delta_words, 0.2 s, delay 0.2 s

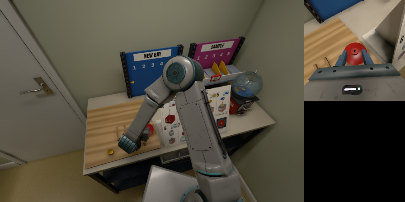R -48 681 392, 21 68 70, 95 1 -30, 46. Base. Head 15 49. Camera 766, 0 75 66, 100 0 0

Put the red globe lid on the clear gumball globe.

R right 5 down 28 away 15 tipaway 0 B500500500 E500500
